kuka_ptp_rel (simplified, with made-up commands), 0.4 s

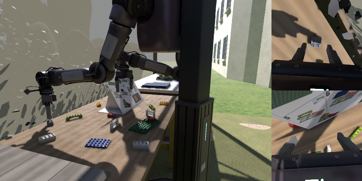R joints 0 1 -35 110 1 -110 34, 374 -20 904, 0 0 -100, 0 -100 0, 110. L joints 22 8 19 64 4 -88 46, 536 404 797, -1 0 -100, 94 -33 0, 54. Torso joints 810. Base. Camera -422 714 1106, 68 -71 -19, -73 -69 -1

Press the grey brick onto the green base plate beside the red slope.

L: PTP_REL {A1 -0.61, A2 -0.37, A3 0.61, A4 -1.54, A5 -0.38, A6 2.86, A7 -0.52}
L: GRIP(47.4)
